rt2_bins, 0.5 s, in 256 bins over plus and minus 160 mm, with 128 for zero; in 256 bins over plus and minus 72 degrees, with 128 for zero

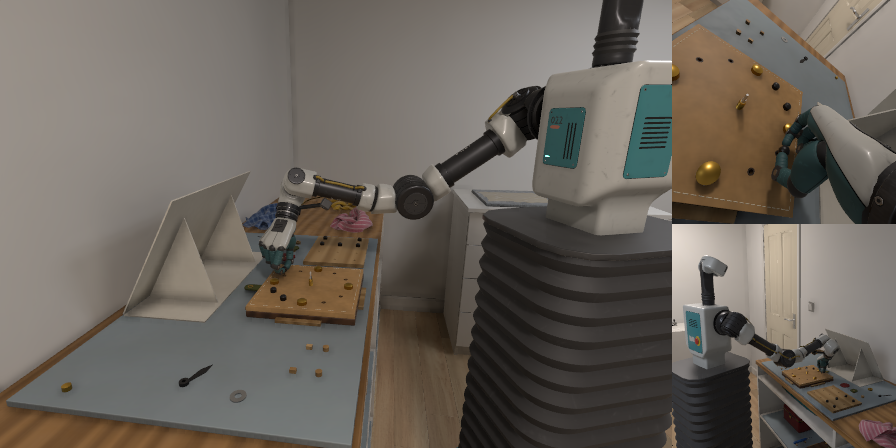R 603 -263 50, 0 0 -100, 50 86 0, 4, tips 18 33 106, 18 58 108, 7 45 62, -10 43 56, -22 42 51. Base. Camera 635 620 434, -18 -94 -28, -98 19 0

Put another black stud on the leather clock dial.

0 128 128 123 128 128 128 255 128 127 129 128 129 128 128 128 128 128 128 128 128 128 128 128 128 128
